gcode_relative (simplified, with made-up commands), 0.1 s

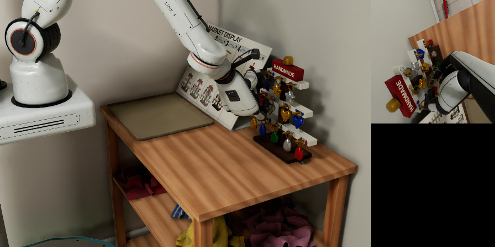R 678 -234 206, 88 45 -16, -1 -33 -94, 19, tips 24 38 155, 24 95 156, 9 62 105, -14 57 94, -31 55 84. Camera -146 -1335 726, 41 81 -42, 89 -45 -1

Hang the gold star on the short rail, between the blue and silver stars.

G91 G1 X-13.0 Y-1.5 Z6.6 A0.0 B0.0 C0.0 S19.6
